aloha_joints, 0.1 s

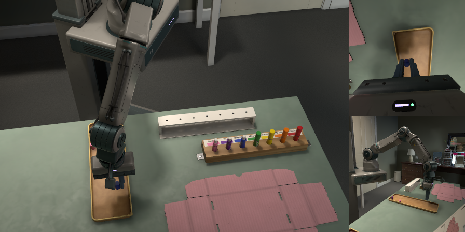R joints 52 58 -27 82 32 47 -30, 279 -557 57, 0 0 -100, -87 -50 0, 15. Torso joints 556. Base. Camera 659 -1085 1091, -24 61 -76, 93 37 0
[0.908, 1.018, -0.465, 1.439, 0.557, 0.815, -0.523, 0.13, 0.556, 0.000, 0.000, 0.000]

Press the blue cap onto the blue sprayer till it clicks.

[0.827, 0.927, -0.490, 1.500, 0.530, 0.850, -0.463, 0.00, 0.556, 0.000, 0.000, 0.000]
